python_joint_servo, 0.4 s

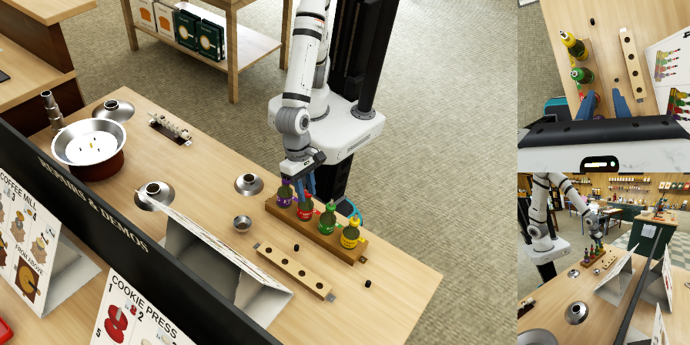R joints -36 18 122 32 33 -80, 405 330 201, 0 35 -94, 100 0 0, 30. Torso joints 487. Camera 1032 823 1086, -47 -52 -72, -76 66 2
arm.servo_j([-0.630, 0.310, 2.121, 0.554, 0.569, -1.388])
arm.gripper.move(0.030)
torso.move(0.487)

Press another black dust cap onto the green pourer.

arm.servo_j([-0.608, 0.425, 1.993, 0.512, 0.705, -1.665])
